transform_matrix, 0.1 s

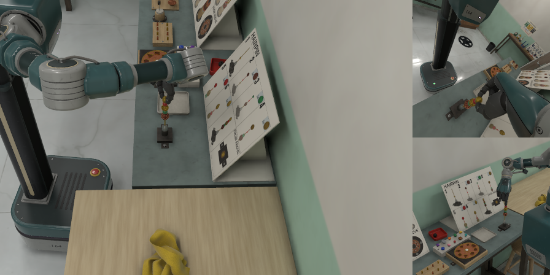R 473 -162 174, -2 -1 -100, -56 83 0, 4, tips 12 33 123, 16 59 125, 7 45 63, -10 43 56, -22 42 51. Base. Camera 560 -1099 1069, 4 66 -75, 100 4 8
matrix: -0.827 -0.561 -0.016 0.473 -0.561 0.828 -0.012 -0.162 0.020 -0.001 -1.000 0.174; gripper: 0.004; thumb: 0.012 0.033 0.123; index: 0.016 0.059 0.125; middle: 0.007 0.045 0.063; ring: -0.010 0.043 0.056; little: -0.022 0.042 0.051
base: 0.000 0.000 0.000

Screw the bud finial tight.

matrix: -0.867 -0.498 -0.007 0.473 -0.498 0.867 -0.010 -0.163 0.011 -0.006 -1.000 0.174; gripper: 0.000; thumb: 0.021 0.049 0.118; index: 0.018 0.043 0.118; ring: -0.010 0.043 0.055; little: -0.021 0.041 0.051
